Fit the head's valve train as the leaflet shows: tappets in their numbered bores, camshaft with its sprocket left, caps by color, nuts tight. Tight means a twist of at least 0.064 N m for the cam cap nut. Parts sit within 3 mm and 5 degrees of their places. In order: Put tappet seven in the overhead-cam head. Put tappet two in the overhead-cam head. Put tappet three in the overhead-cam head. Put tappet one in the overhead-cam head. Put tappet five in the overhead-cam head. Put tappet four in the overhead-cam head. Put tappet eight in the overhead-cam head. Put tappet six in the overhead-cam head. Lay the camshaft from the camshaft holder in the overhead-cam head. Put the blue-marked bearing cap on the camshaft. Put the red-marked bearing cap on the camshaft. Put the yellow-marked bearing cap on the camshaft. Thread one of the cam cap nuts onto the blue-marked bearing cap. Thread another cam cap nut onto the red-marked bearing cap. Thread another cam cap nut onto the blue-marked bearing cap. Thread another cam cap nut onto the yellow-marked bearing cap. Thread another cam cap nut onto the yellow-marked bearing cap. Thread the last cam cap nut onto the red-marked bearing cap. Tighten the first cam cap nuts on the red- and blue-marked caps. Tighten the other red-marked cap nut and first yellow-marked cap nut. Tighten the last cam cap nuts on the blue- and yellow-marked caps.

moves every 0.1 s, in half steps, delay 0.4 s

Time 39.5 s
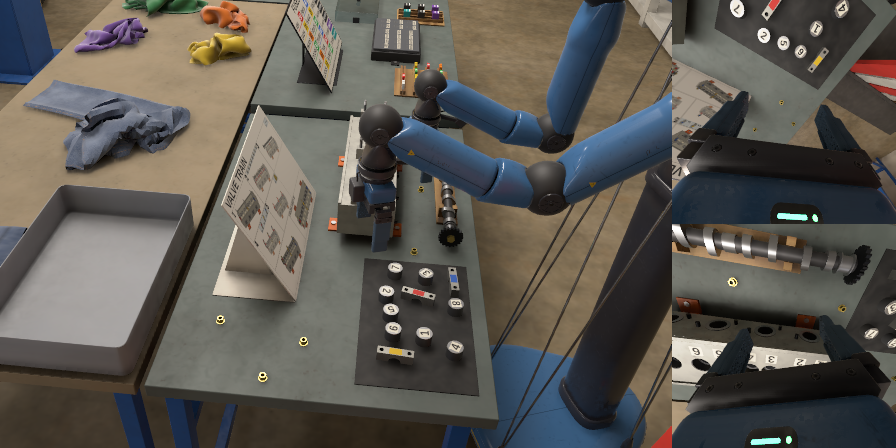C539 R558735584500600500524500403094e634701578 L522704484500600500524500403094e597671478

hold
R496492489501492504500 L506502486499496504500
R491482469501482510460 L513508460500492513500
R482470441500466513460 L527518431500484515500
R475462412500448515460 L541524403502478512500
R469460392502438514466 L547526389502476506500
R467464387502434512500 L548528385500474500500
R469480394502436506500 L549528387499474498500
R474502410503444497500 L549528387499474496500
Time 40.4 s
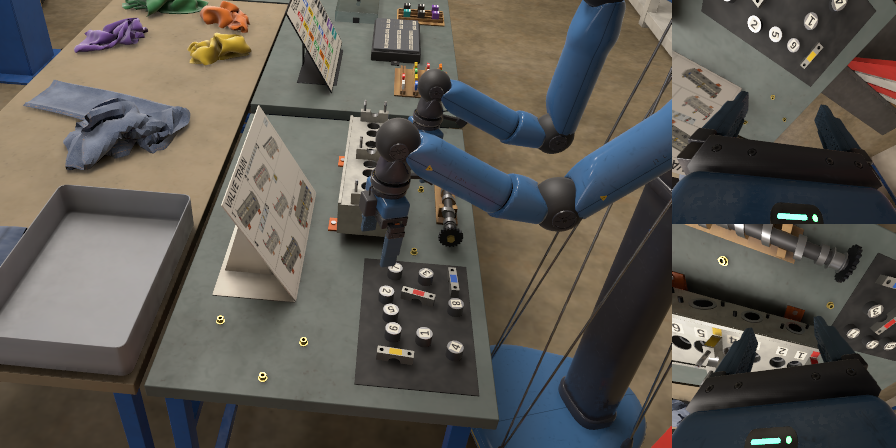C539 R556732578494600500538502407080e634701577 L525706476493600500531502405094e603677474

R481532426505454488500 L549528388500474494500
R489560437508460479500 L551528388501474491500
R489580437507460481500 L552528390501474491500
R483590432504458492500 L550526392502474493500
R482590434499460498500 L542522407501478496500
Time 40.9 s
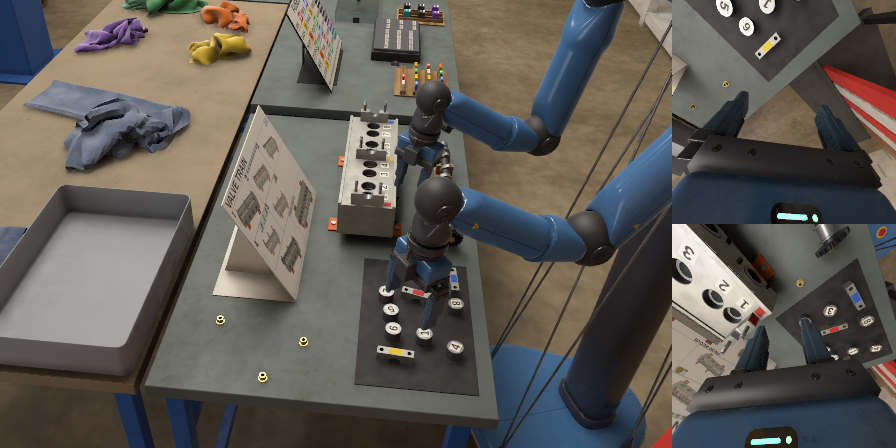C539 R547726548489599497585508447046e624700573 L539715442492600498555503416094e615685462

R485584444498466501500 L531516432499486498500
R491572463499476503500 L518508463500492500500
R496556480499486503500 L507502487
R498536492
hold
